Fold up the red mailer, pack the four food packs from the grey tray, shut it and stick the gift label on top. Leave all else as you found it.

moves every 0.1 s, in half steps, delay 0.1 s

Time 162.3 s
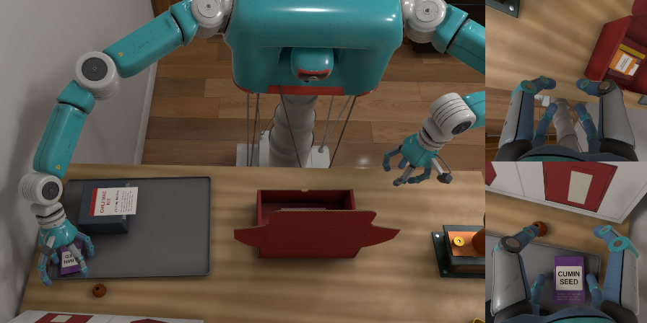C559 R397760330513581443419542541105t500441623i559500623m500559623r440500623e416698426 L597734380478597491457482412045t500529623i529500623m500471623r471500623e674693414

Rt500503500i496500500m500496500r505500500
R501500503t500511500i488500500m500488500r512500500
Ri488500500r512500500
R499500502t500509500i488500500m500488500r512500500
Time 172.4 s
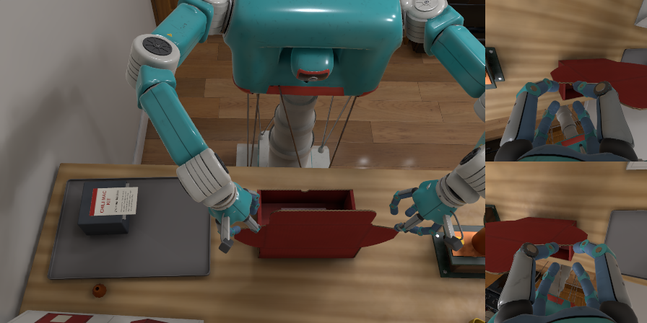C559 R503710338532595502432521570034t500476623i524500623m500524623r476500623e456663403 L583711339468595501434479428034t500524623i523500623m500477623r476500623e640683394

R517564507496504500500 L474564502497502501500
R514554508496510500500t500504500i495500500m500496500r504500500 L478552502496498500500t500496500i495500500m500504500r505500500
R512532516496528500500t500505500m500495500r505500500 L487532511496478500500t500495500m500505500r506500500
R508514518497546501500t500505500i495500500e476474519 L492514518497456501500t500495500i494500500m500505500
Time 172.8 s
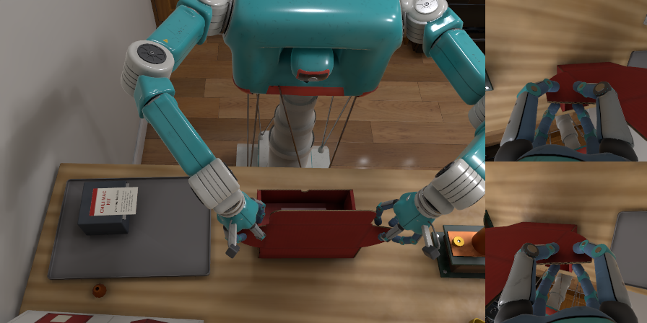C559 R506722340531595497440522577029t500479623i521500623m500521623r479500623e452666403 L578723339468595497439478424029t500521623i521500623m500479623r479500624e641690394

R507502520500552500500t500505500i494500500m500495500r505500500 L495504520499446502500t500495500i494500500m500505500r506500500
R507500520500556500500t500505500i500500499m500495500r505500500 L494500519500444500500t500495500i494500500m500505500r506500500
R509500521500570500500t500505500i500500499m500495500r505500500 L489500519502432501500t500495500i494500500m500505500r506500500
R514498524500584500500t500505500m500495500r505500500 L485498523502418501500t500495500i493500499m500505500r507500499
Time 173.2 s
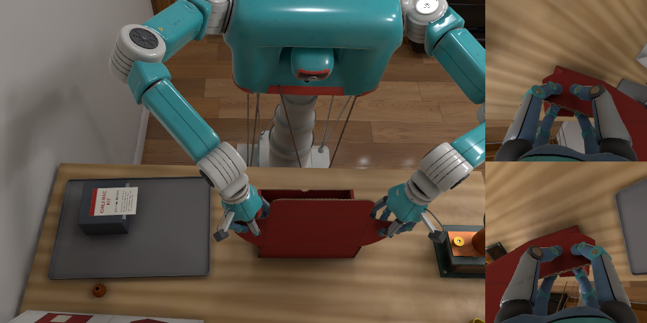C559 R507723343527595483480523595018t500485623i520500623m500516623r484500623e449658408 L577724343473595483478477405017t500515623i517500625m500484623r484500624e647690396

R520496525498588499500t500505500m500495500r505500500 L482498524500412500500t500495500i491500498m500505500r507500499
R525498521498588499500t500505500i498500500m500495500r505500500e551438515 L478498520499412502500t500495500i490500498m500505500r507500499
R527498517497588498500t500505500i498500499m500495500r505500500e568440513 L474500518498414503500t500495500i489500498m500506500r507500499
R528498516494584499500t500501500m500494500r505500500e577446513 L473502515494418503500t500495500i487500497m500506500r507500499
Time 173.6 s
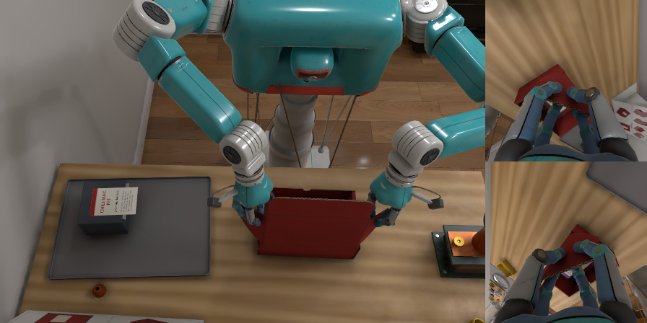C559 R512723348509594467550524583007t500489624i525500624m500510624r490500623e459645412 L572724347490594468547476415005t500509624i516500627m500491624r489500624e643688394

R527500517488578498500t500500499m500494500r505500500 L474502518489424503500t500500499i487500497m500506500r507500499
R526504519482570495500m500494500r506500500 L476506519485432506500t500500499i487500496m500506499r508500498
R520508525475548495500t500506497i494500498m500495497r504500497e564466520 L484512525476452507500t500492495i484500491m500509494r512500493
R515514531467526498500t500513494i485500494m500486491r513500491e545474518 L491516532468472505500t500485492i477500485m500517488r520500486
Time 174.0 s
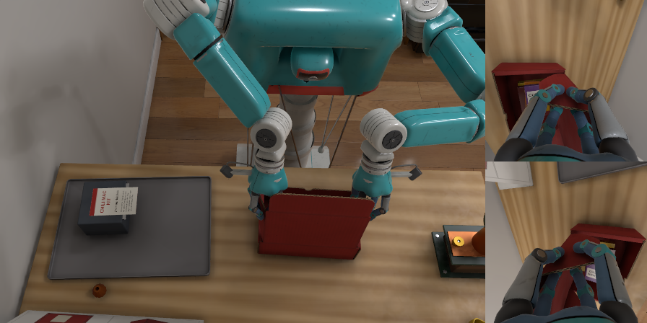C559 R515724351495589455579531553007t500487624i523500623m500507625r493500624e474635416 L569725351502589455577469444002t500509623i512500626m500494624r491500625e637688392

R510516531467512498500t500519489i478500489m500479483r521500484e532484513 L497518530469486503500t500481488i471500479m500523482r526500480
R509518528469504499500t500520488i479500489m500477482r523500483e510502499 L498518529469494501500t500482489i473500481
R508522530472500501500i487500493m500478483r523500482e444558457 L499520527470498500500i474500482r524500482
R507524529470496500500i490500495m500479484r524500482e392618426 L499522527471500498500t500483490
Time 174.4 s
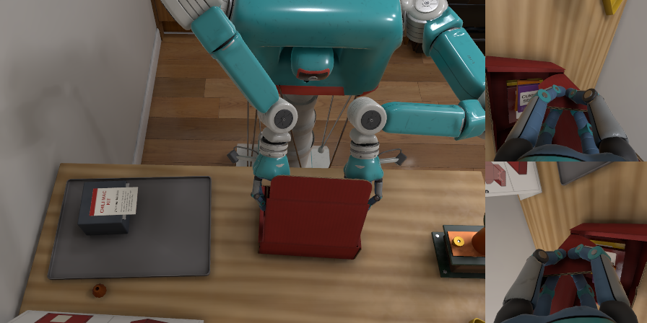C559 R517728358493576436582542540001t500491623i512500619m500505622r494500622e473638414 L569729356505576435581459459000t500508623i510500624m500494623r492500623e639691393

R500524521468494500500e398642429 L498520524471504498500i475500483
R496524519468490505500t499518489e436624451 L500520521472508496500
R497524517473490508500t499514492i493500497m500482488r519500487e466596467 L501520519475510495500
R497520510481492505500t500505497i497500499m500493496r508500496e486562481 L501516514480512491500
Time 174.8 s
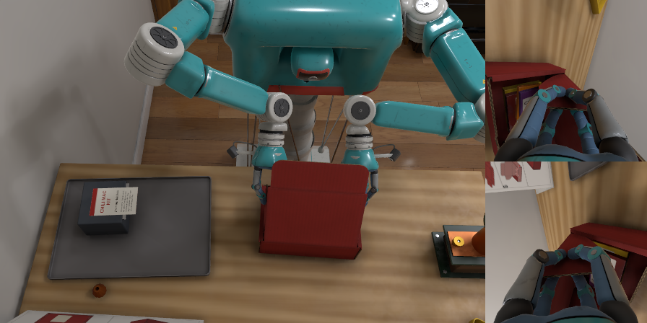C559 R516732362496559419578553535001t500491623i513500620m500505622r494500622e457662403 L569733361503561420579450464000t500508623i510500624m500494623r493500623e639695393

R497514505489494503500t500499500i501500500m500501500r499500500e494534490 L501512510485512489500
Rt500498500i502500500m500502500r498500500 L502506505492508493500t500483489i475501484m499523483r523501484
R499504497499500502500t500497500i503500500m500502500r497500500 L499502502
R499500497499500502500i503500500m500502499
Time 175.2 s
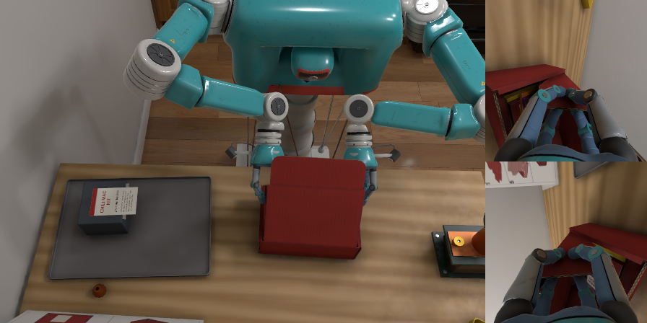C559 R516734363498555416576555534007t500488623i514500620m500508623r491500623e456666402 L570735362500554416575444464000t500508623i510500624m500494623r493500623e640696393

Ri503500500
hold
R499496502t500497499i503500500m500503500r497500499 Li476501484m499523483r523501484
R498492515505498503500t500496500i504500502m500508501r491500500e492504502 Li476501484m499523483r523501484
R498488533510494503500i503500503r490500500e478508506 Li476501484m499523483r523501484
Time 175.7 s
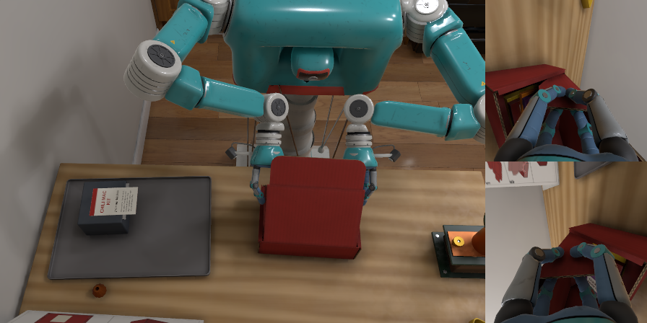C559 R516734364497556417575556535013t500485623i518500620m500511622r488500622e456666402 L570735362500554416575444464000t500508623i510500625m500494623r493500623e640696393

R497482542510494499500i500500503m500506501r493500501e468514508 Li476501484m498523483r523501484
R496476544511492492500t500497501i500500502m500505501r496500501e458516513 Li476501484m498523483r523501484
R484478537517484482500t500497500e410522534 Lt499482489i476501484m498523483r523501484
R467482527522472473500t500496500i501500500m500504500r497500500e372522569 Lt499482489i476501484m498523483r523501484
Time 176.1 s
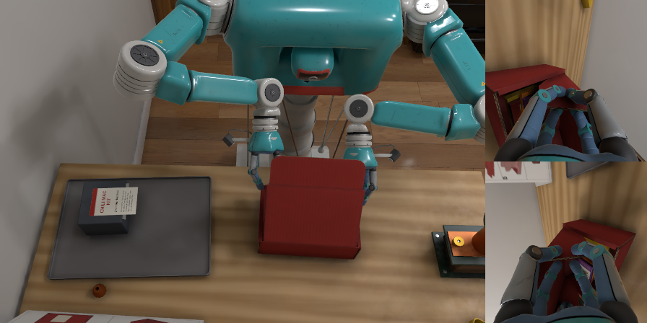C559 R515730373508564423575547547024t500481623i520500623m500518623r481500623e443670406 L570735362500554416575444464000t500508623i510500625m500494623r493500623e640696393

R458486518524458465500r498500500e348528605 Li476502484m498523482r523501483
R462486511522450460500i501500500e357534624 Lt499482488i476502484m498523482r523502483
R473480503516450459500e402518610 Lt499482488i476502484m498523482r523502483
R489476499511454460500 Lt499482488i476502484m498523482r523502483
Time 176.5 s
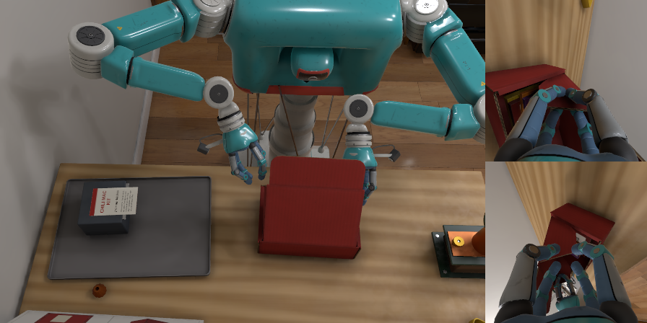C559 R507726376554565447560514579029t500479623i520500623m500521623r479500623e415675430 L569735362500554416575444464000t500508623i510500624m500494623r493500623e640696393

R499476497505466466500 Lt499482488i476502484m498523482r523502483
R499478497503476474500 Lt499482488i476502484m498523482r523502483
R501482498502482480500 Lt499482488i476502484m498523482r523502483
R502484497501484482500 Lt499482489i476502485m498523483r523502484
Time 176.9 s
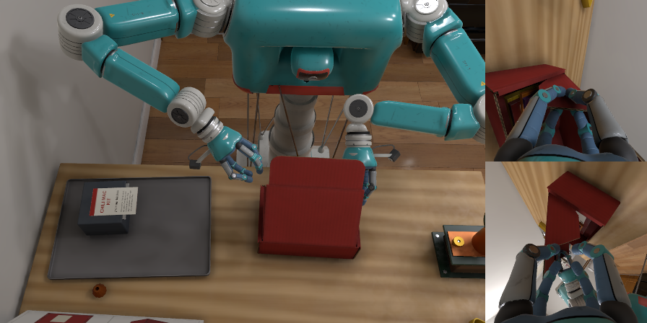C559 R508722375574554459547503588029t500479623i521500623m500521623r479500623e412672436 L569735362500554416575444464000t500508623i510500625m500494623r493500623e640696393

R501486498501484482500 Lt499482489i476502485m497523483r523502484
R502478497499480477500 Lt499482488i476502484m497523482r523502483
R503472495498476471500 Lt499482488i476502484m497523482r523502483
R504466493498476467500 Lt499482488i476502484m497523482r523502483
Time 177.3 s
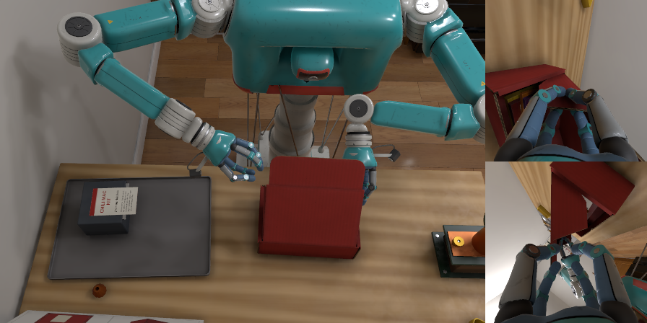C559 R508717374587539471533496594029t500479623i521500623m500521623r479500623e409684438 L569735362500554416575444464000t500508623i510500625m500494623r493500623e640696393

R504456489496476461500 Lt499482488i477502485m497523483r523502484
R505456487494478465500 Lt499482488i477502485m497523482r523502483
R503472490496488479500 Lt499482488i477502485m497523482r523502483
R502486497498496492500 Lt499482488i477502485m497523482r523502483
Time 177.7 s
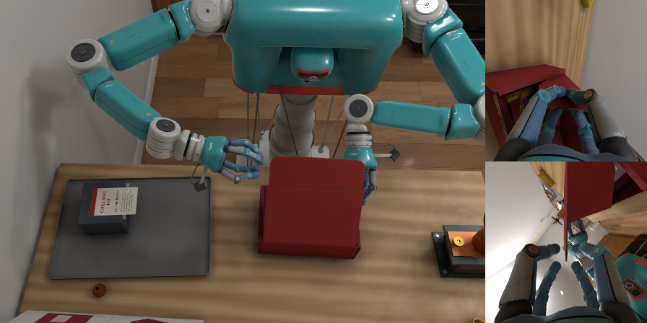C559 R509710372596520481520493598029t500479623i521500623m500521623r479500623e410700436 L569735362500554416575444464000t500508623i510500625m500494623r493500623e640696393

Lt499482488i477502485m497523482r523502483
Lt499482488i477502485m497523482r523502483
Lt499482488i477502485m497523482r524502483
Lt499482488i477502485m497523482r524502483
R510500503 Lt499489493i486502492m498515490r515501491
R537504507500504500500 Lt500498499i497500499m500503499r503500499
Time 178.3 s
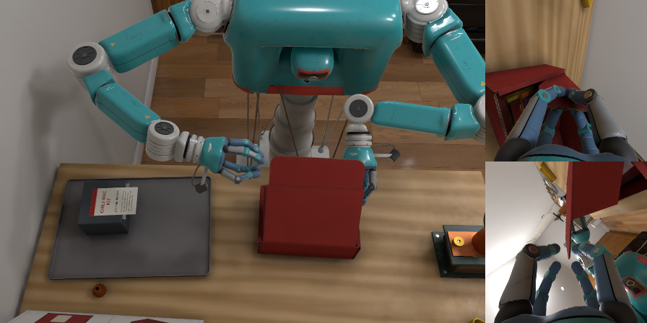C559 R509710372596519482520493598029t500479623i521500623m500521623r479500623e410700435 L569735362500554416575444464000t500508623i510500625m500494623r493500623e640696393

R554506510502508501500 Lt500501500i501500500m500499500r499500500
R544504506502508501500 Lt500502500i502500500m500498500r498500500
R528502504t500505500i495500500m500495500r505500500 Lt500503499i503500499m500496499r497500499
R513500505498502499500 Lt500506500i506500499m500493500r494500499
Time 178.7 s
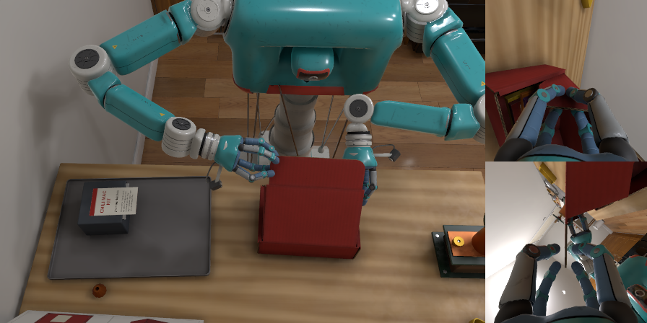C559 R519711373595520477524492597029t500479623i521500623m500521623r479500623e413699431 L570735362500555416575444464004t500510623i512500625m500492623r490500624e640696393

Rt500505500i495500500m500495500r505500500 L502496505501502498500t500506500i506500499m500492500
R499498502t500505500i495500500m500495500r499500500 L507490524507510495500t500506500i507500499m500492501r493500500
R501500503497500501500t500506500i495500500m500495500r499500500 L511482538511516497500i504500499
R500500504496500500500t500500499i495500500m500495500 L508474543511514504500i501500499r497500500
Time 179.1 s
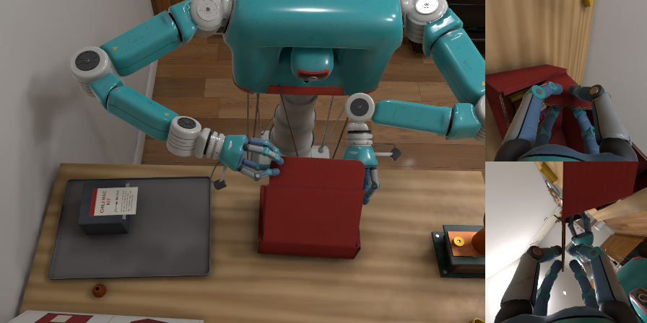C559 R520711373595519476525493597017t500484624i515500623m500515623r482500623e413699431 L570734365497558418571444458019t500517623i518500623m500484623r484500623e643694394

R501502507493500501500i494500500m500495500 L515474543516512509500i499500500
R500508512486500501500t500498500i494500500m500494500 L533484535523514504500
R501518523477500501500i494500500m500494500 L553496527530522496500
R502534538461498501500i494500500m500494500 L567498524534532489500
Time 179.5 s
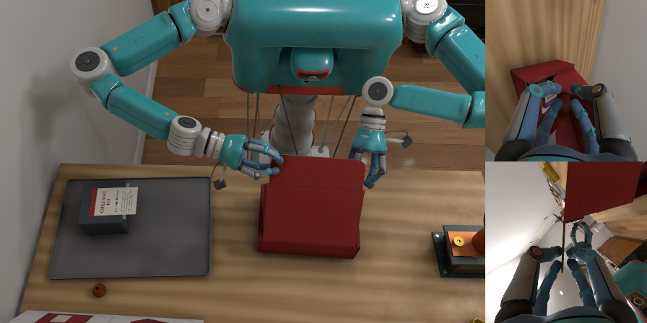C559 R520713375595517475525502597012t500484623i509500624m500509624r481500624e412702433 L576731374486569429567454442022t500518623i518500623m500482623r482500623e657690401

R503548548446498502500i496500499m500495499r502500499 L564494520534540485500t500499500i498500499m500503499r501500500
R503556548441500504500t500508496i488500493m500488493r513500495 L548490517532544484500t500495498i492500496m500508496r507500497
R503560540441500508500t500516491i478500483m500478483r524500487 L530486517528546483500t500496500i496500500m500504500r504500500
R503568531441500515500t500520488i472500477m500472477r529500482 L523480515524550486500t500495498i492500497m500508497r508500497e529468534
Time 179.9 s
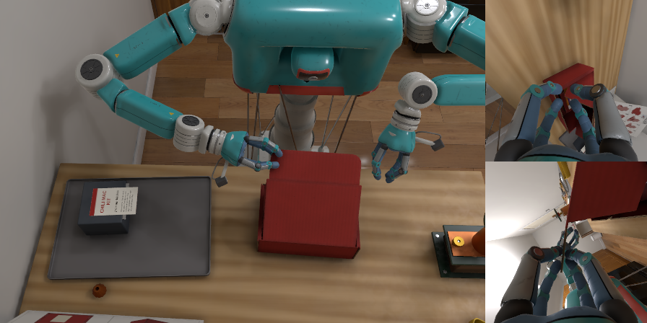C559 R520724384595509470524540589006t500487622i506500624m500506624r484500623e411719443 L588730378477586454541465416016t500516622i514500621m500487621r485500622e672681413

R502574526442502518500t500513492i476500481m500476481r521500486 L522478514520552488500t500501501i502500502m500498502r498500502e518470529
R502576522443502521500t500513491i473500478m500475479r522500485 L517478514516552488500t500498501i500500501m500500501r501500501
R502572517443502523500t500515490i471500475m500472476r525500482 L513478514512552491500t500496499i495500498m500505498r505500498
R501556510446500523500t500514491r525500483 L508480514509550496500t500500501i500500501m500500501r500500501
